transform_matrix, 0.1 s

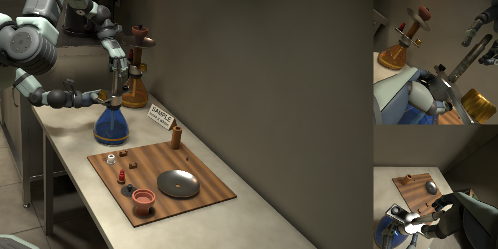R 466 -240 272, 0 0 -100, -39 -92 0, 44, tips 12 11 104, 20 68 105, 5 67 105, -8 34 55. L 469 -234 156, -1 -100 0, -100 1 -1, 50, tips 13 -7 104, 18 -69 105, 4 -69 105, -10 -67 102. Base. Camera -751 -937 834, 84 28 -46, 39 -91 15
right matrix: 0.922 -0.386 0.001 0.466 -0.386 -0.922 0.001 -0.240 0.000 -0.001 -1.000 0.272; gripper: 0.044; thumb: 0.012 0.011 0.104; index: 0.020 0.068 0.105; middle: 0.005 0.067 0.105; ring: -0.008 0.034 0.055
left matrix: -0.011 -1.000 -0.011 0.469 0.005 0.011 -1.000 -0.234 1.000 -0.011 0.005 0.156; gripper: 0.050; thumb: 0.013 -0.007 0.104; index: 0.018 -0.069 0.105; middle: 0.004 -0.069 0.105; ring: -0.010 -0.067 0.102
base: 0.000 0.000 0.000

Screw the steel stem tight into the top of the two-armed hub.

right matrix: 0.998 0.066 -0.001 0.468 0.066 -0.998 0.001 -0.241 -0.001 -0.001 -1.000 0.272; gripper: 0.045; thumb: 0.012 0.010 0.104; ring: -0.009 0.034 0.055
left matrix: -0.002 -1.000 -0.010 0.468 -0.006 0.010 -1.000 -0.234 1.000 -0.002 -0.006 0.150; gripper: 0.035; thumb: 0.014 -0.043 0.094; index: 0.016 -0.050 0.102; middle: 0.004 -0.057 0.102; ring: -0.010 -0.061 0.101
